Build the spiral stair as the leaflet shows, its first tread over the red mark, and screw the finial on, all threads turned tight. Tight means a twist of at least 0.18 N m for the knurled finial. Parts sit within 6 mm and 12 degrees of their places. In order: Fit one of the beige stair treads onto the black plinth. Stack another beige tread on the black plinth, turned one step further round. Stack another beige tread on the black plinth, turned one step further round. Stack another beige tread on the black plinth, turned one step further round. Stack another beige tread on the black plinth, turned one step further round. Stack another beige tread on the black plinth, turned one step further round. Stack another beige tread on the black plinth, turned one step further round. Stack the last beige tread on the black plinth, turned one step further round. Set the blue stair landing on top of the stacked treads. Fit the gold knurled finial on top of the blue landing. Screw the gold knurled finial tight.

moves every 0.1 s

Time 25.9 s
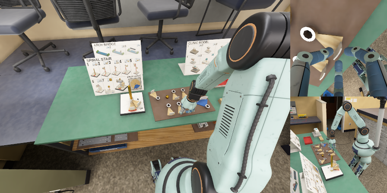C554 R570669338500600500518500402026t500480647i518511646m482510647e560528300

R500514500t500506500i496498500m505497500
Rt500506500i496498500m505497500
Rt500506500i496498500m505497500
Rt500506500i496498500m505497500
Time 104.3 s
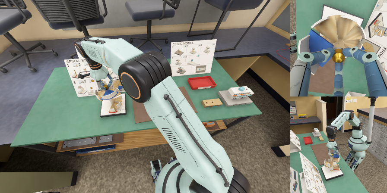C554 R439623358500600500521500598020t500482646i515509646m484509646e500546297

R501500501500558500500
R501500500500558500500
R501500500499557500500
R501500500499557500500
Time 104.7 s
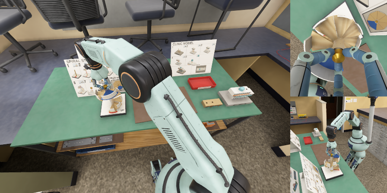C554 R439623358500600500589500545020t500482646i515509646m484508646e500546297

R500499500500558499500
R500499500500557499500
R500500500500557500500
R501500500500554500500
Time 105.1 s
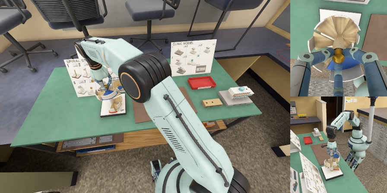C554 R439623358500600500592500462020t500482646i515509646m483509646e500546297

R500499500500533500500
hold
Rt500509495i490494494m512494494
R500500500500500500500t500507497i492495496m510495496
hold
Rt500506498i494496497m508496497
Rt500502499i498499499m503499499
Rt500499500i501501500m499500500
Rt500497500i502502500m497501500
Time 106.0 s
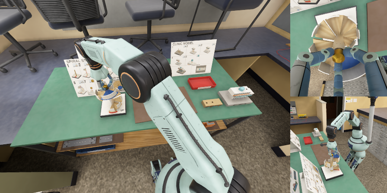C554 R439623358500600500583500444024t500480646i516510646m482510647e500546297

Rt500497500i503502500m497502500
R500500500i502501500
Rt500498500i502501500
Rt500498500i502501500
R500500500500496500500
